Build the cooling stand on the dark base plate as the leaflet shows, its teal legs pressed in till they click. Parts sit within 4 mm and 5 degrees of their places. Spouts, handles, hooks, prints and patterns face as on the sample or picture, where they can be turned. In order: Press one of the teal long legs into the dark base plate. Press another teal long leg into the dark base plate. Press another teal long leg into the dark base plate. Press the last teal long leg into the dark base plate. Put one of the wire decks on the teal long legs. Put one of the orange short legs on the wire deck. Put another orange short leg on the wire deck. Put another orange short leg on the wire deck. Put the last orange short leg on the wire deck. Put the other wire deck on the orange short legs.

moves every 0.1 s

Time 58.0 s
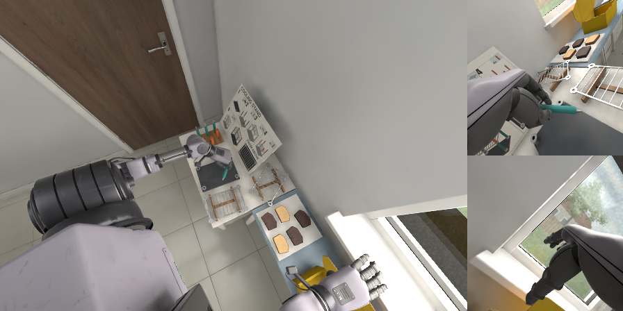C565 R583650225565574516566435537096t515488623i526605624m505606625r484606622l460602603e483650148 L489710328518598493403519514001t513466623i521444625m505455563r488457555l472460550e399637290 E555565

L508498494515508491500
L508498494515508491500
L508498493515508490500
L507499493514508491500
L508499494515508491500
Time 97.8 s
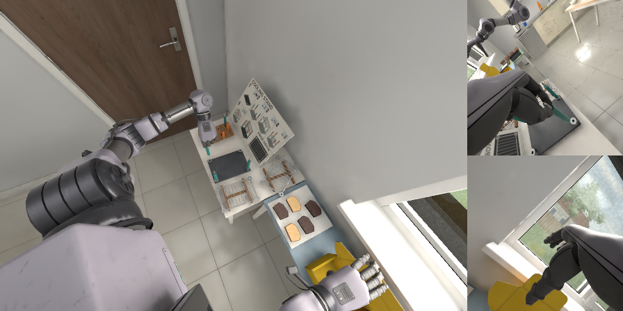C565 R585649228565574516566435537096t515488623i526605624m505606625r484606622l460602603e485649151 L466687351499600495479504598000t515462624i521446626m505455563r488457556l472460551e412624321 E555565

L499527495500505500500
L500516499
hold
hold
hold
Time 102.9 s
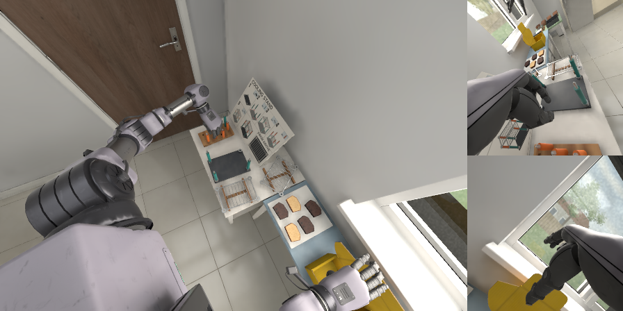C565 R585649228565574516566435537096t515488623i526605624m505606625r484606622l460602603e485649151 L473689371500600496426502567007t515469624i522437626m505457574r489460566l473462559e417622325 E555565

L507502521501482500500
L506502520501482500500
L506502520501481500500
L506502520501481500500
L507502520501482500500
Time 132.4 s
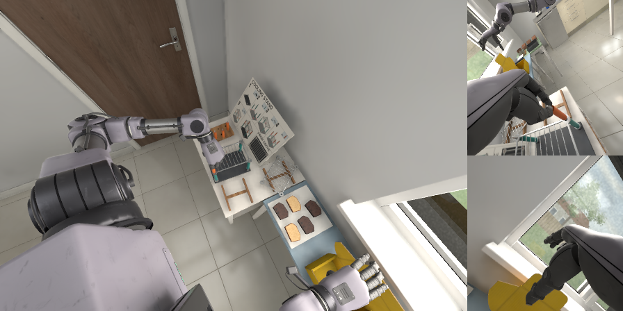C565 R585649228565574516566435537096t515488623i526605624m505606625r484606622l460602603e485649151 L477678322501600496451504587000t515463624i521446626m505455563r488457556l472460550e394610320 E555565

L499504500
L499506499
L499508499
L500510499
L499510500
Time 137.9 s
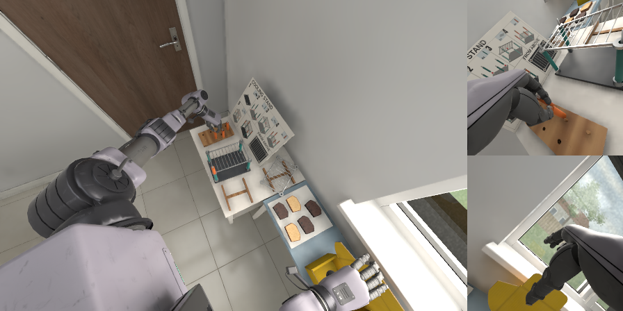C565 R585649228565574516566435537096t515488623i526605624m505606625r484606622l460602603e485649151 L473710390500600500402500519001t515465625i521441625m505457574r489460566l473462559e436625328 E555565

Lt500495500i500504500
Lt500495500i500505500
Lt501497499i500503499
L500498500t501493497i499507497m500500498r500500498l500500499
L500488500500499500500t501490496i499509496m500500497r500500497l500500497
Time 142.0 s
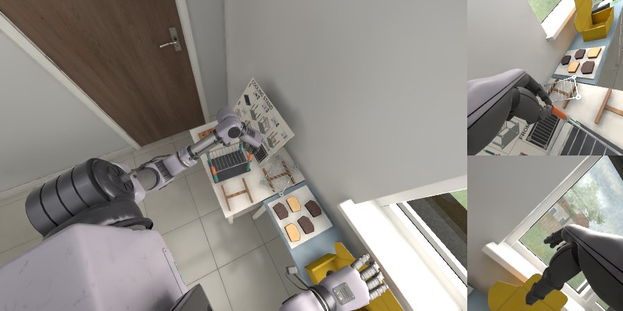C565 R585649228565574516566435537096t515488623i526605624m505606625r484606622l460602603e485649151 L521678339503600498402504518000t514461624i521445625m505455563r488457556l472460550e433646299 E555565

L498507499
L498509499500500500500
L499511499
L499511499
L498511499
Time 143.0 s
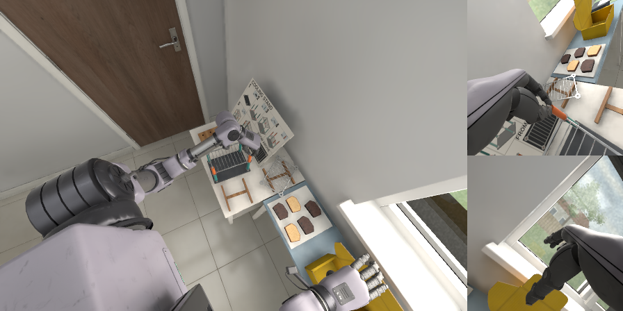C564 R585649228565574516566435537096t515488623i526605624m505606625r484606622l460602603e485649151 L520682339505600498402505518000t514461624i521445625m505455563r488457556l472460550e432646297 E555565

L499502500
L500501500
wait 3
L499501500t502493498i499507498
L499500500t501498499i500502499
L500500500t500501500i500500499
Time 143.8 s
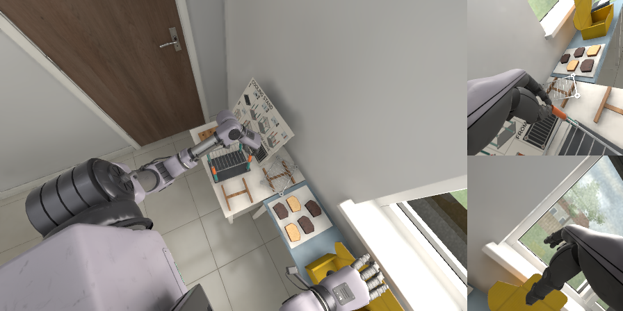C565 R585649228565574516566435537096t515488623i526605624m505606625r484606622l460602603e485649151 L520682339503600498402504518000t513462624i521444625m505455563r488457556l472460550e433646298 E555565

L500500500i500499500
L500499500t500501500
L500496500i500499500
L499487501t500503500i500497500
L497478504t501507500i501494500m500501503r500501503l500501503
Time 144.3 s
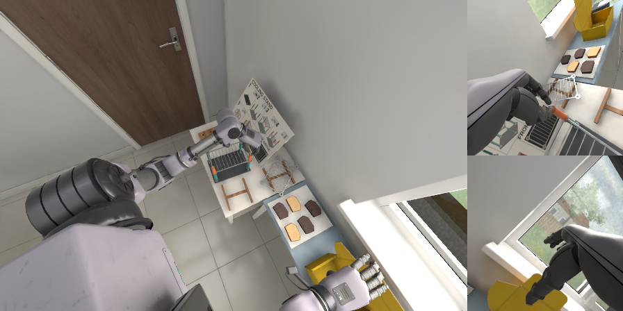C565 R585649228565574516566435537096t515488623i526605624m505606625r484606622l460602603e485649151 L520678339503600498402504518001t513464624i522441625m505455563r488457556l472460550e432646299 E555565

L489481517500499500500i500495500m500501507r500502506l501502505
L481492530500497501500t501504500i500498500m500502507r500502508l501502506
L475508537500496501500m500500506l500502505
L474520538500496500500m500500505r500500504l500501504
L474526538501496501500
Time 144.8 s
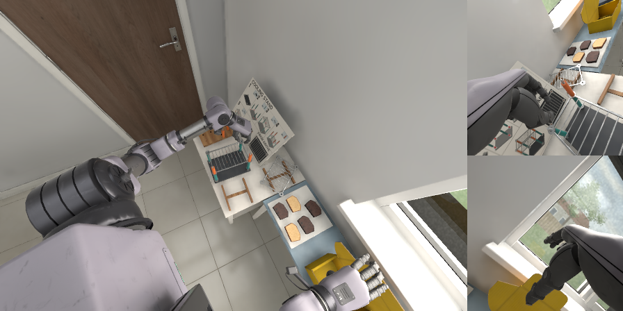C565 R585649228565575516566435537096t515488623i526605624m505606625r484606622l460602603e485649151 L509680356502600498401502513007t514469624i522437626m505457573r489460565l473463558e422636311 E555565

L474526539501497501500r500500502
L474526539501497501500
L473526539501496501500
L475525538501496500500
L475525538501496500500
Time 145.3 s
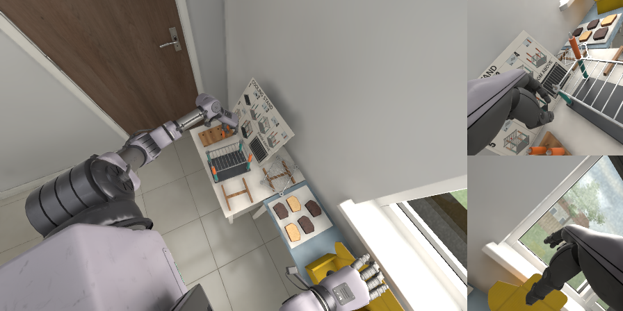C565 R585649228565574516566435537096t515488623i526605624m505606625r484606622l460602603e485649151 L495694377501600499400501506007t514469624i522437626m505457574r489460566l473463559e422631318 E555565

L475524538501496501500
L476524537501497502500t501500500
L480520530501497501500
L486514520
L492508510
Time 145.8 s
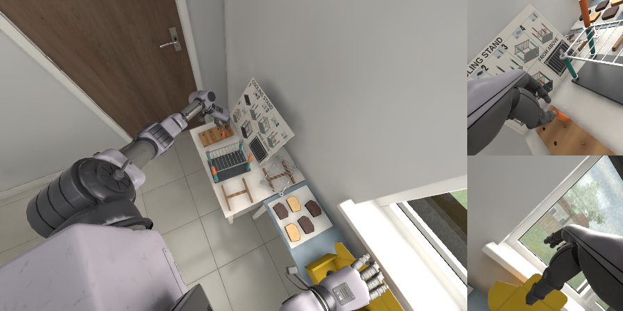C565 R585649228565574516566435537096t515488623i526605624m505606625r484606622l460602603e485649151 L485704392501600500400501501007t515469624i522438626m505457574r489460566l473463559e433628325 E555565

hold
hold
hold
L500506500
L500512500
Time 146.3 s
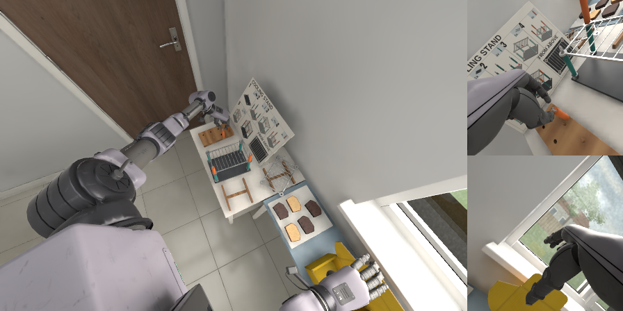C565 R585649228565574516566435537096t515488623i526605624m505606625r484606622l460602603e485649151 L484706393500600500400500502007t515469624i522438626m505457574r489460566l473463559e435627325 E555565

L500513499
L500510499
L500506500
hold
hold
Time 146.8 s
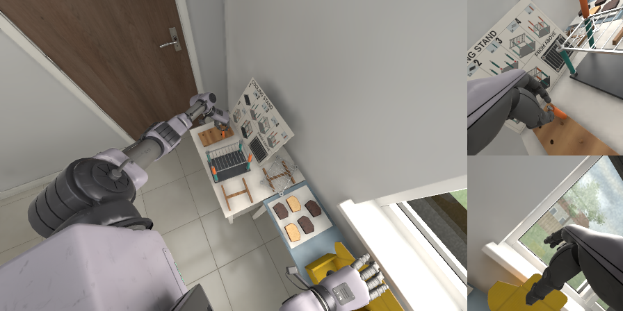C565 R585649228565574516566435537096t515488623i526605624m505606625r484606622l460602603e485649151 L485709393500600500400500502007t515469624i522438626m505457574r489460566l473463559e440627326 E555565

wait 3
L500501500t500497500i500503500
Lt500495500i500505500
L500501500
L500501500t500495500i500505500
Lt500496500i500505500
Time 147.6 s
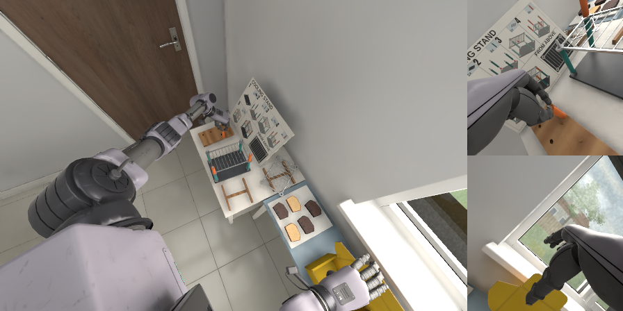C565 R585649228565574516566435537096t515488623i526605624m505606625r484606622l460602603e485649151 L484710392500600500400500501000t515464624i521443626m505457574r489460566l473463559e440627326 E555565

Lt500496500i500505500
Lt500498499i500503499
L499499500t501494498i500506497m500500499r500500499l500500499
L499488500t501489496i499510495m500500497r500500497l500500497
L499475498500501500500i499509496
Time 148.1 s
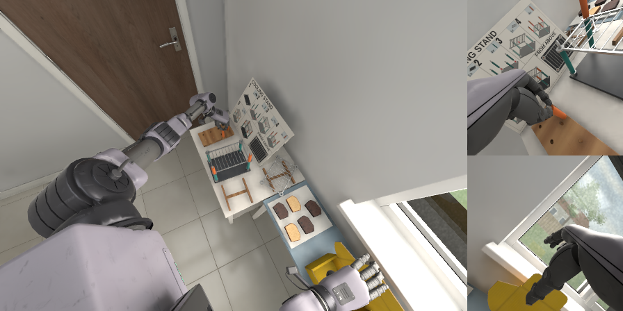C565 R585649228565574516566435537096t515488623i526605624m505606625r484606622l460602603e485649151 L485708392500600500400500501000t514463624i521445625m505457573r489460565l473462558e438627326 E555565

L496468491500506500500i499509497m500500497r500500497
L493468483499513500500t503490497m500500497r500500497l500500498
L490472478499517500500t503491497m500500497l500500498
L489479476499518499500i499510496m500500497r500500497l500500498
L489482475498518499500m500500497l500499498
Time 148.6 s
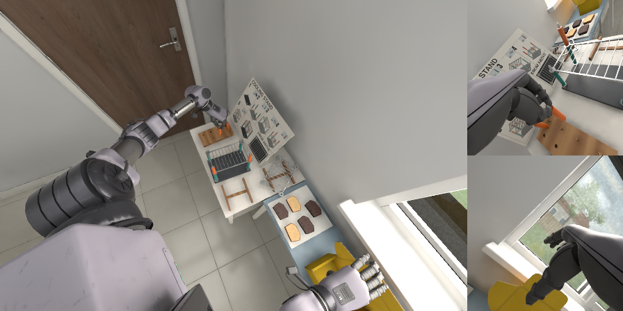C565 R585649228565575516566435537096t515488623i526605624m505606625r484606622l460602603e485649151 L481693384500600500403500523000t514462624i521445626m505457568r489460560l473463554e420624324 E555565

L489482476498519499500m500500497r500499497l500499498
L490482477499519499500
L490483477499519499500t504491497m500499498r500499498l500499498
L489483476499519499500
L489483476499519499500m500499498r500499499l500499499
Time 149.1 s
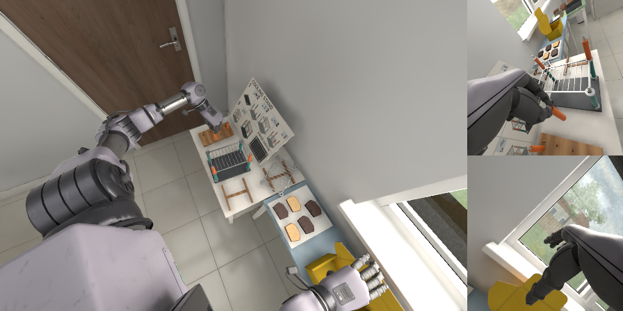C565 R585649228565575516566435537096t515488623i526605624m505606625r484606622l460602603e485649151 L475683371501600499417501555000t514462624i521446625m505456564r488458557l472461551e408616326 E555565

L489483477498518500500
L490482476498519500500
L490483477499519499500
L489484476499518499500
L489488477498518499500
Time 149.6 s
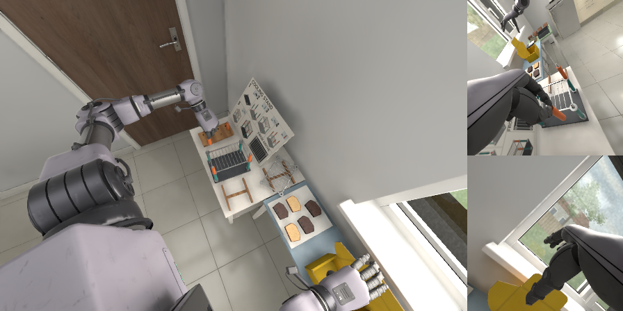C565 R585649228565575516566435537096t515488623i526605624m505606625r484606622l460602603e485649151 L469674358501600497440503580000t514462624i521446625m505456563r488458556l472460551e400604329 E555565

L490492479498517500500
L493500484499513500500
L495506489500509500500
L498507493
hold
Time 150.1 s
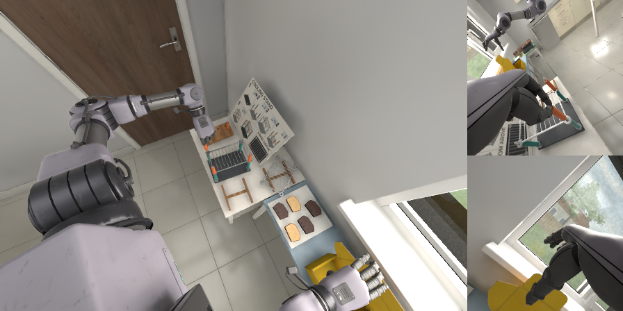C565 R585649228565574516566435537096t515488623i526605624m505606625r484606622l460602603e485649151 L466674350501600496459504591000t514462624i521446625m505456563r488458556l472460551e399603328 E555565

L500500501499500500500
hold
L500500500
hold
L500501499
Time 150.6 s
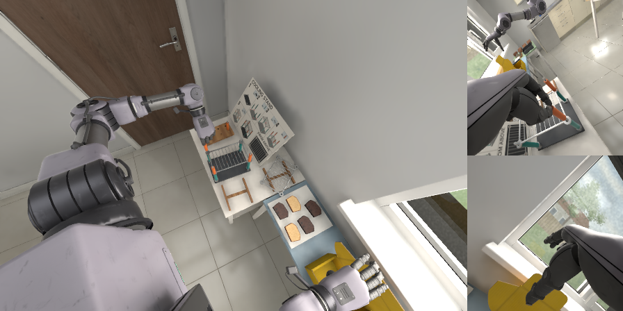C565 R585649228565574516566435537096t515488623i526605624m505606625r484606622l460602603e485649151 L466674350501600495459504591000t514462624i521446625m505456563r488458556l472460551e399603328 E555565

L501502498
L501504498
L500504500
L500504501
L500504500
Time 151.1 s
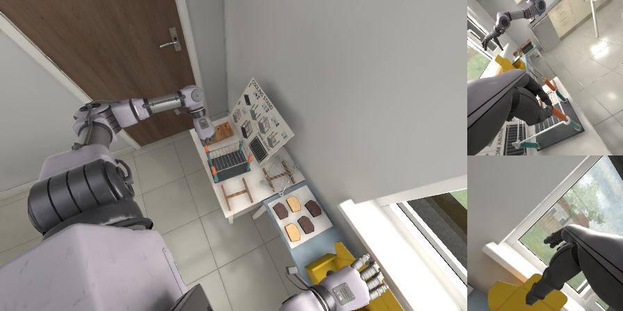C565 R585649228565574516566435537096t515488623i526605624m505606625r484606622l460602603e485649151 L466676349500600495459504591000t514462624i521446625m505456563r488458556l472460551e400606327 E555565

L500505500
L500505500
hold
L500500500
hold
hold
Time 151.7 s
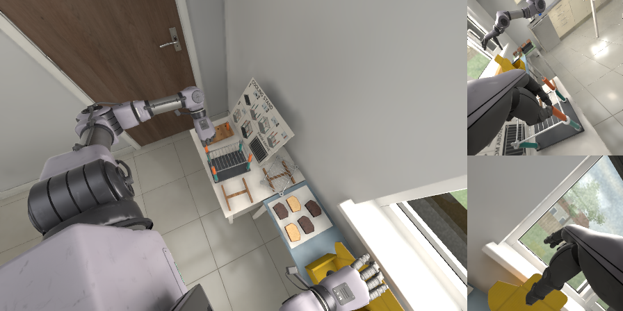C565 R585649228565574516566435537096t515488623i526605624m505606625r484606622l460602603e485649151 L466677349501600495459504591000t514462624i521446625m505456563r488458556l472460551e400607326 E555565

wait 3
L500500501
L500501501t504491497r500499499l500499500
L500503501
L500506500
L500508499
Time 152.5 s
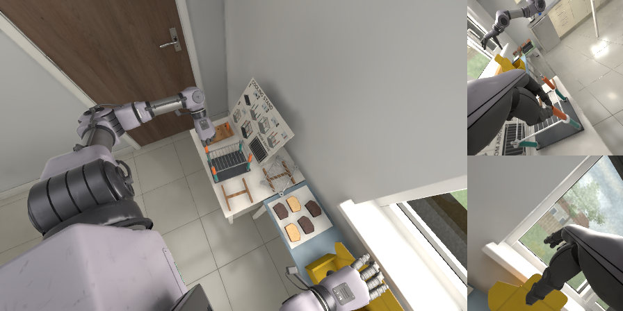C565 R585649228565574516566435537096t515488623i526605624m505606625r484606622l460602603e485649151 L466678350501600495459504591000t515463624i521446625m505456563r488457556l472460551e401609326 E555565

L500510498
L499511499
L499511499
L499511499
L499511498
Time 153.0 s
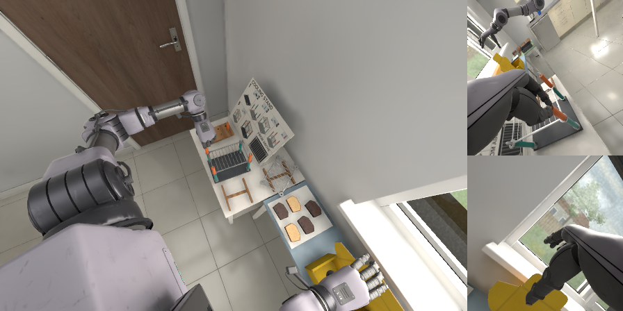C565 R585649228565574516566435537096t515488623i526605624m505606625r484606622l460602603e485649151 L466682350501600495459505591000t515463624i521446625m505456563r488457555l472460551e402613324 E555565

L499509498t501490497
L499508498
L500503499
L500499500
L501499500
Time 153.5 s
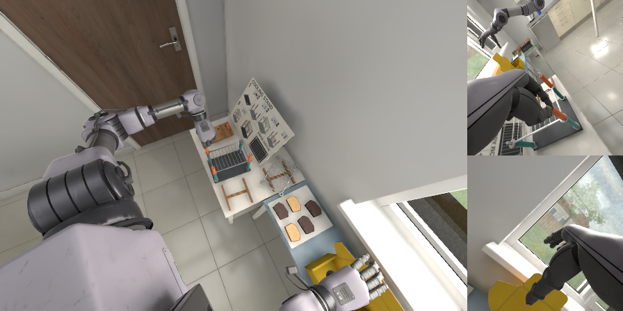C565 R585649228565575516566435537096t515488623i526605624m505606625r484606622l460602603e485649151 L466682350500600495459504591000t514463624i521446625m505456563r488457555l472460551e402612324 E555565

L501499500
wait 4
L500499500
hold
L500499501
hold
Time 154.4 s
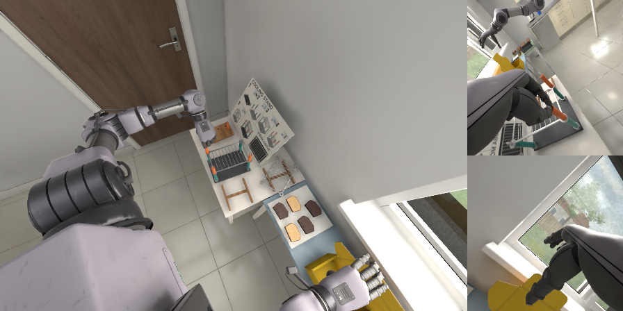C565 R585649228565574516566435537096t515488623i526605624m505606625r484606622l460602603e485649151 L466682350501600495459504591000t514462624i521446625m505456563r488457555l472460551e402612324 E555565

hold
L500499500
Lt502495499i500505498
L500498500t500499500i500500501
Lt500501500i500499500
L500498500
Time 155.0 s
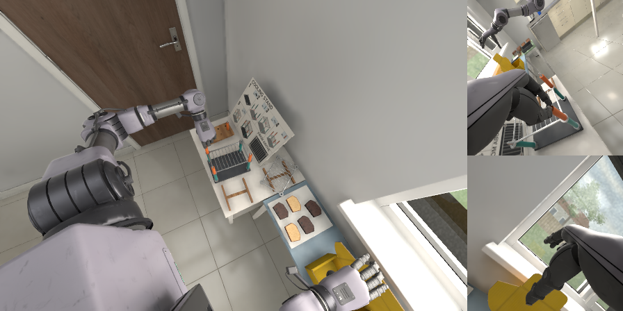C565 R585649228565574516566435537096t515488623i526605624m505606625r484606622l460602603e485649151 L466681350501600495459504591000t513464624i521444626m505456563r488457555l472460551e402612324 E555565

L500498500t500501500i500500499
Lt500501500i500499500
L500492501t500505500i500494500m500500501
L500480502500499500500t501505500i501494500m500501505r500502504l500502504
L502476507501494500500m500500506r500501505l501503505
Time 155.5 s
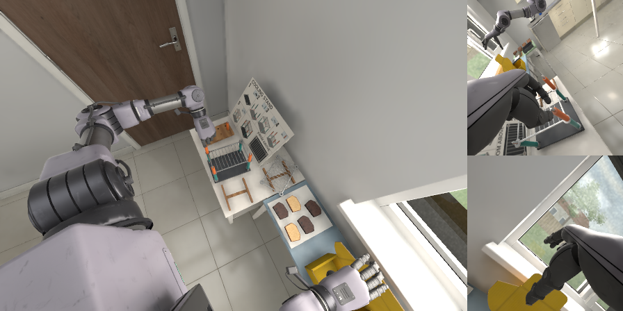C565 R585649228565574516566435537096t515488623i526605624m505606625r484606622l460602603e485649151 L467675350500600496457504590006t514469624i522439625m505456566r488458558l473461553e400607327 E555565

L505481514500488500500m500500506r500501505l501502506
L509492518500483500500t501501500m500500506r500501505l500501504
L510503520500481500500m500501505r500501505l500500503
L509511521500481500500r500501504
L509513521500482500500l500500501
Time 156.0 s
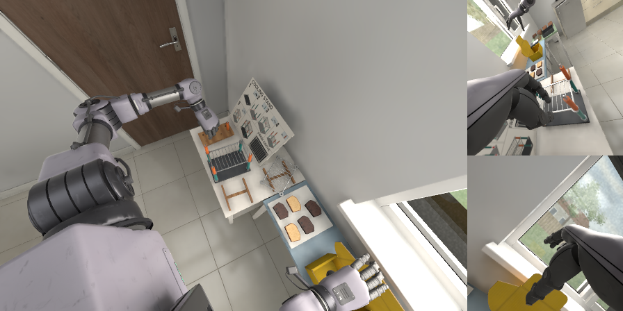C565 R585649228565574516566435537096t515488623i526605624m505606625r484606622l460602603e485649151 L471675361501600496431504573007t515470624i522438625m505457574r489459565l473462559e401603329 E555565

L509513521501481501500r500501501
L509513521501481501500
L509514521501482500500
L509514521501482500500
L509513520501482501500
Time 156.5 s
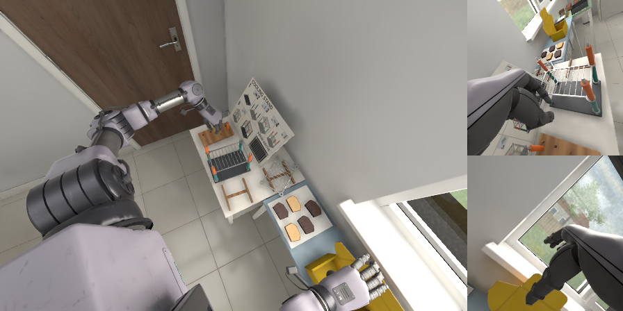C565 R585649228565574516566435537096t515488623i526605624m505606625r484606622l460602603e485649151 L476682372501600497411503545007t515470624i522438625m505457574r489460566l473462559e406613327 E555565

L509513521501481501500
L509513521501481500500
L509513521501481500500
L509513521501481500500
L509513521501482501500
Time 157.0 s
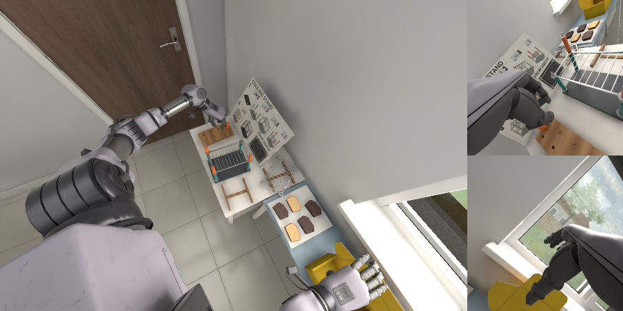C565 R585649228565574516566435537096t515488623i526605624m505606625r484606622l460602603e485649151 L481689383501600498401502511007t515470624i522438625m505457574r489460566l473462559e413620324 E555565

L509513521501482501500
L509513521501482501500
L509513521501481501500
L509514521502481500500
L509513521502481500500
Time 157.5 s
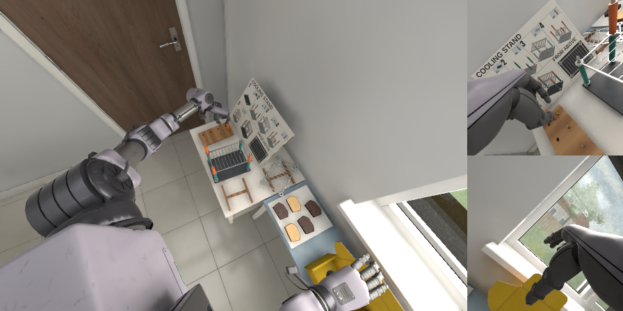C565 R585649228565574516566435537096t515488623i526605624m505606625r484606622l460602603e485649151 L485696394501600499403501477007t515470624i522438625m505457574r489460566l473462559e423627323 E555565

L509513521501481501500
L509513521501482501500
L509513521501482501500
L508511518501484501500
L506508514501488501500
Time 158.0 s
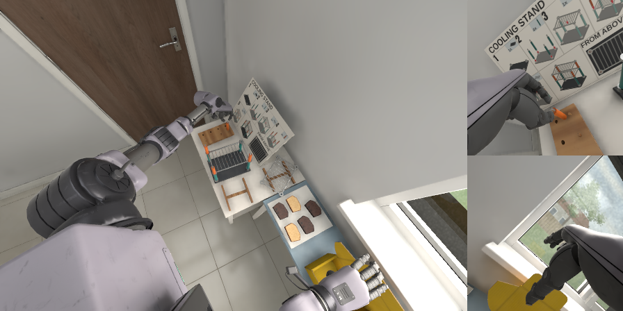C565 R585649228565574516566435537096t515488623i526605624m505606625r484606622l460602603e485649151 L490702405500600499415500448007t515470624i522438625m505457574r489460566l473462559e438630323 E555565

L504506509501492501500
hold
hold
hold
hold
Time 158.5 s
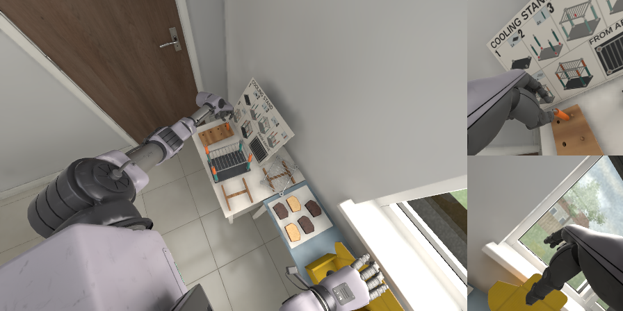C565 R585649228565574516566435537096t515488623i526605624m505606625r484606622l460602603e485649151 L491704406499600500417499444007t515470624i522438625m505457574r489460566l473462559e442630323 E555565

L499506500
L499512500
L499514500
L500511500
L500506500
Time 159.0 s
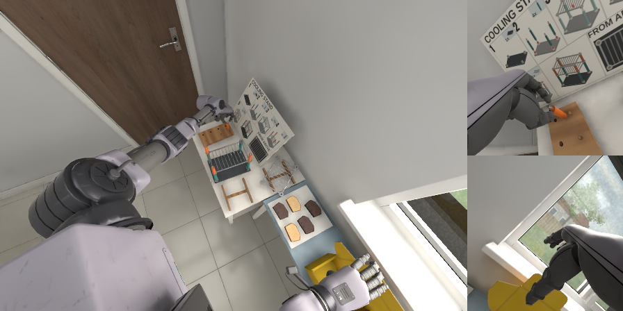C565 R585649228565574516566435537096t515488623i526605624m505606625r484606622l460602603e485649151 L490709406500600500417499444007t515470624i522438625m505457574r489460566l473462559e446630324 E555565

hold
L500501500
hold
hold
L500500500t500499500i500501500
L500501500t500496500i500505500
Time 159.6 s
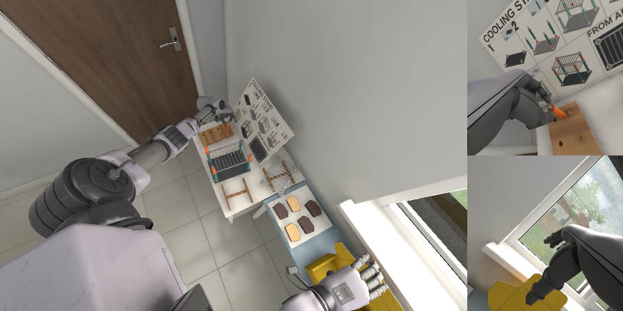C565 R585649228565574516566435537096t515488623i526605624m505606625r484606622l460602603e485649151 L490709406499600500417499444006t515469624i522438626m505457574r489460566l473462559e446629324 E555565

hold
L501501500t500496500i500505500
Lt500496500i500505500
Lt500496500i500505500
Lt500496500i499506500
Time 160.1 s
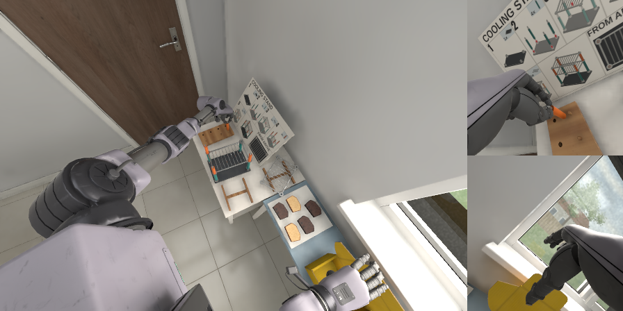C565 R585649228565574516566435537096t515488623i526605624m505606625r484606622l460602603e485649151 L491710406500600500417499444000t515464625i521445626m505457574r489460566l473462559e447629324 E555565

L499498500t501498499i500503498
L499488500t501493497i499507496m500500498r500500498l500500499
L500476499t501490496i499509495m500500497r500500497l500500497
L503465494500500499500m500500497r500500497
L507459486t502491498m500500497r500500497
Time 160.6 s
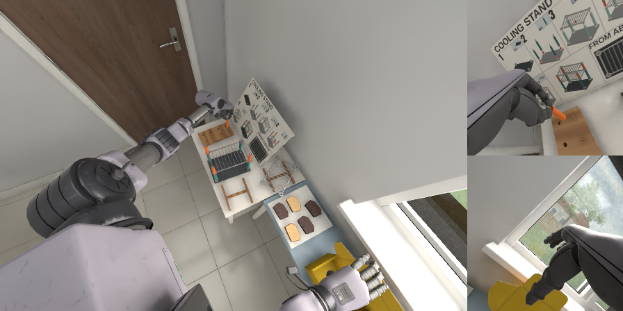C565 R585649228565575516566435537096t515488623i526605624m505606625r484606622l460602603e485649151 L491698405500600500417500444000t513463623i521446625m505457571r489460563l473462556e438631322 E555565

L512461474t503492498m500500497r500500497l500500498
L517467465500500499500m500500497r500500497l500500498
L519472461
L519473461m500500497r500499497l500499498
L519472461500500498500
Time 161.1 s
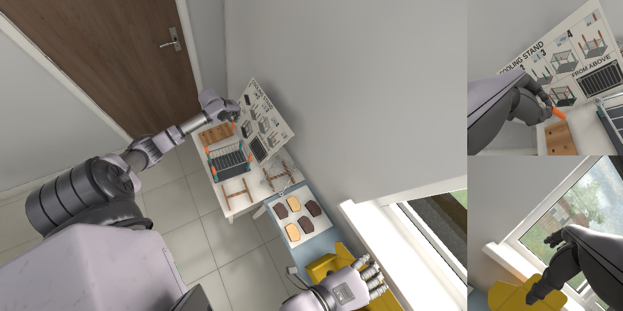C565 R585649228565575516566435537096t515488623i526605624m505606625r484606622l460602603e485649151 L500681386501600501418501443000t514463624i521446625m505457566r488459558l473462554e423634315 E555565

L519472460m500500497r500499498l500499498
L519475460
L519480464499501499500m500499498r500499499l500499498
L514494473
L508508483
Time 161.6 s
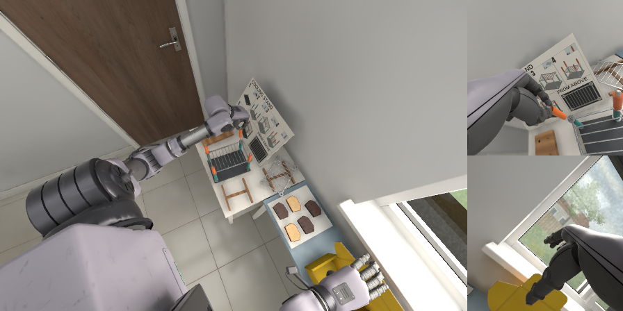C565 R585649228565574516566435537096t515488623i526605624m505606625r484606622l460602603e485649151 L509672368503600501417503444000t514463624i521446625m505456563r488458556l472461551e423639307 E555565

L504509493t503493498i499507498m500499499r500499499l500499499
Lt503496499i499504499m500499500r500499500l500499500
L500500501t503497499i500504499m500500502r500500502l500500502
Lm500501504r500501503l500501503
hold
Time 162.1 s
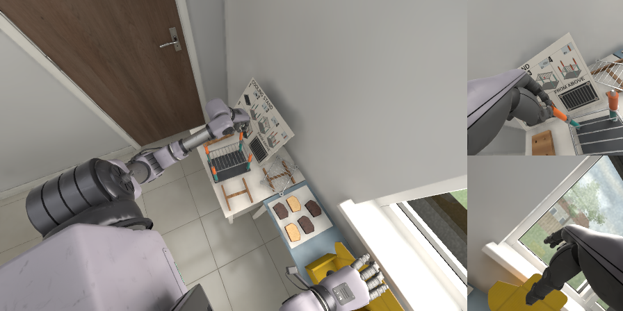C565 R585649228565574516566435537096t515488623i526605624m505606625r484606622l460602603e485649151 L510674367503600501417503444000t516464624i521445626m505456566r488458558l472461553e424641305 E555565

Lr500501502
hold
L501502501
L502504501
L501504500
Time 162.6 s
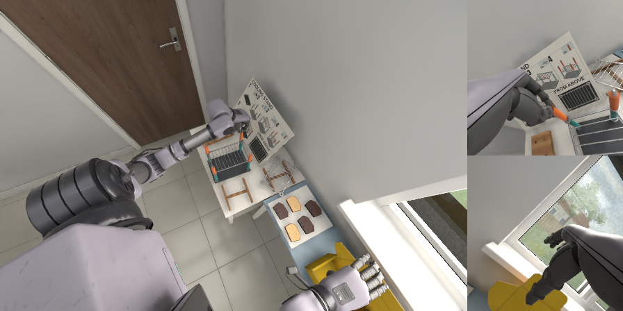C565 R585649228565574516566435537096t515488623i526605624m505606625r484606622l460602603e485649151 L510675367503600501417503444000t516464624i521445626m505456567r488459560l473461554e425641304 E555565

L500505500
L500506500
L500506500t500496499m500500501l500501501
L500505500
L500504500
